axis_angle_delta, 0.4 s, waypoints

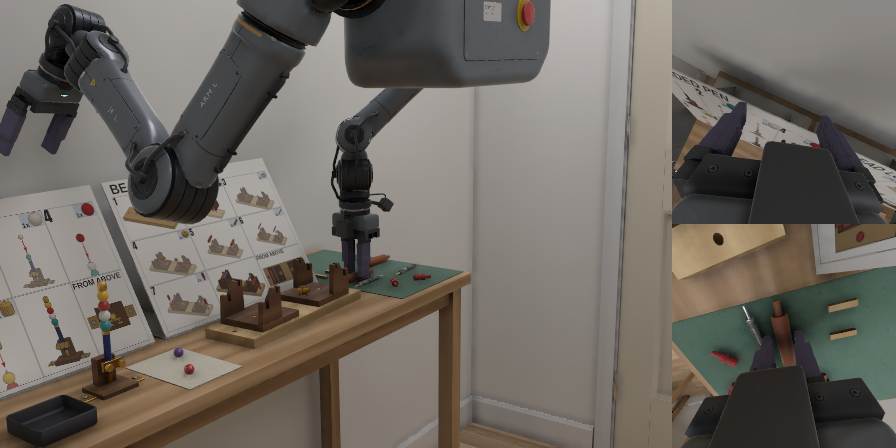R 413 -330 25, 0 0 -100, 100 -6 0, 28. L 614 291 344, 48 21 -85, 26 -96 -8, 94. Base. Camera -584 1007 464, 61 -77 -20, -79 -61 -2

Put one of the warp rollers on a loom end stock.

right position: 0.0 0.0 -1.0; rotation: 0.06 -0.97 -0.25 0.2
left position: 0.0 0.0 0.0
base: 0.0 0.0 0.0
